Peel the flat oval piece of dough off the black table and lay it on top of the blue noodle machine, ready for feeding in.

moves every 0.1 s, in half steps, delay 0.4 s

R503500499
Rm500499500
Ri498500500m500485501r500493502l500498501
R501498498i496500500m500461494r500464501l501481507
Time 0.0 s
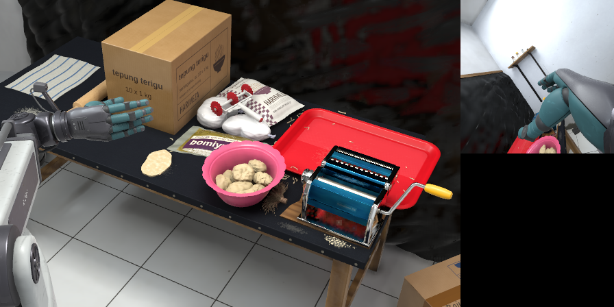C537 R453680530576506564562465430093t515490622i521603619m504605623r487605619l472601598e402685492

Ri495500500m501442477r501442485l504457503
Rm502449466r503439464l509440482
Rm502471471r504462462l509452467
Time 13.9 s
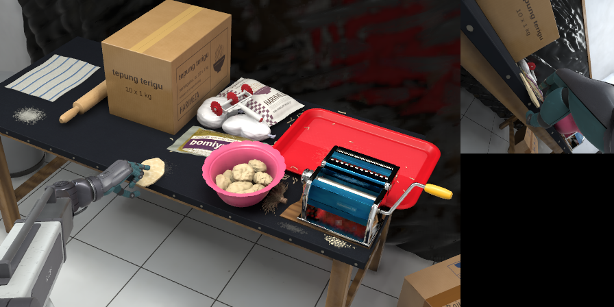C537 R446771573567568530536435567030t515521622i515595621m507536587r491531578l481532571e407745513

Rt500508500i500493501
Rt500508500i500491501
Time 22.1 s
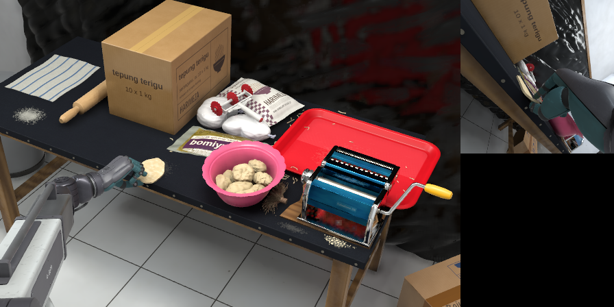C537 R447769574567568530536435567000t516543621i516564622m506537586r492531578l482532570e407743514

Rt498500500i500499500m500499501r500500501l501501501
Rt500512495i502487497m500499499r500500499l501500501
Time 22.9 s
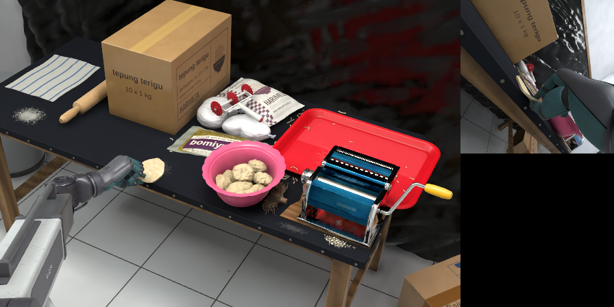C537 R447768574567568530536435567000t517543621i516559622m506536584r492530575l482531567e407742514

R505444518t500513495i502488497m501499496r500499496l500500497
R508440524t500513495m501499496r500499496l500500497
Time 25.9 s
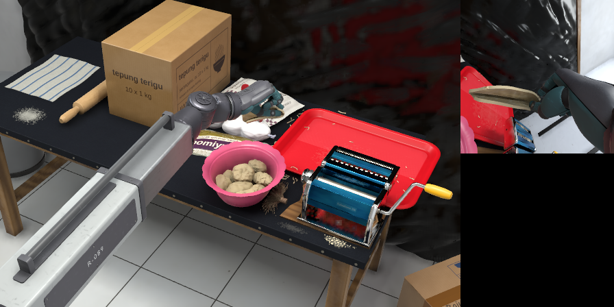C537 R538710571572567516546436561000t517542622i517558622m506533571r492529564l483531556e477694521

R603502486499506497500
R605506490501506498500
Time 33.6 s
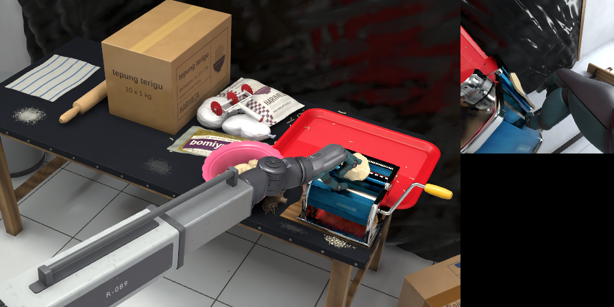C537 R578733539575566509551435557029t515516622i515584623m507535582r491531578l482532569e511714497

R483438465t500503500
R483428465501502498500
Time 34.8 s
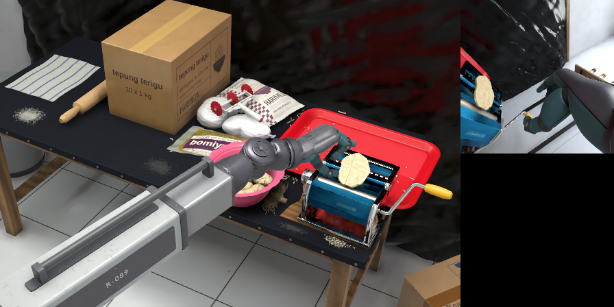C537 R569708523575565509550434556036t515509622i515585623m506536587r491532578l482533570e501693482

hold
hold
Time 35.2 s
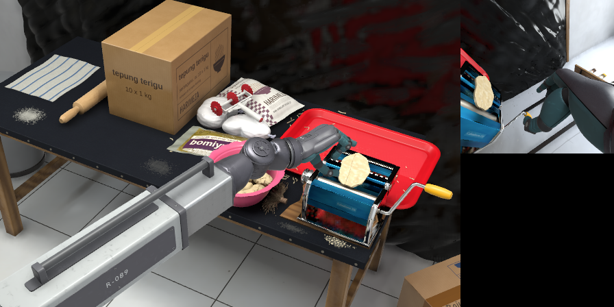C537 R569708523575565509550434556036t515509622i515585623m506536587r491532578l482533570e501693482

hold
hold
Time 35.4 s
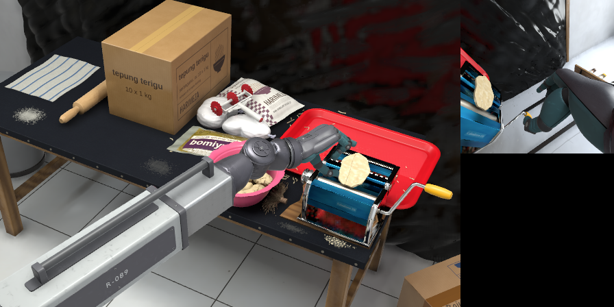C537 R569708523575565509550434556036t515509622i515585623m506536587r491532578l482533570e501693482

hold
hold
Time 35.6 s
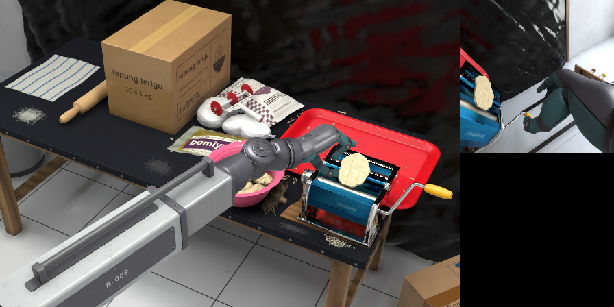C537 R569708523575565509550434556036t515509622i515585623m506536587r491532578l482533570e501693482

done
